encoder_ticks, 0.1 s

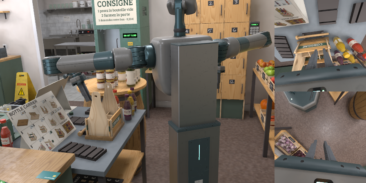R joints 106 75 -123 111 -93 72 -66, 491 -490 154, 0 0 -100, 98 20 0, 30. L joints 74 84 -82 105 -71 86 80, 424 484 200, -19 -34 -92, 88 -48 0, 24. Torso joints 745. Base. Camera -1308 598 724, 93 -24 -28, -26 -96 -5
3249,2901,650,3308,992,2866,1294,30,2894,3002,1113,3240,1243,3031,2959,24,745,0,0,2048

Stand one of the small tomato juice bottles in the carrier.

3249,2901,650,3308,992,2866,1294,30,2898,2996,1117,3221,1242,3045,2950,24,745,0,0,2048
